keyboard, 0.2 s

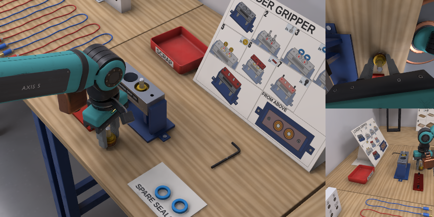R -134 936 857, 0 100 0, -58 0 -81, 35. Camera 956, 0 70 72, 100 0 0

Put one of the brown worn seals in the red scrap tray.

> r9 w1 x10
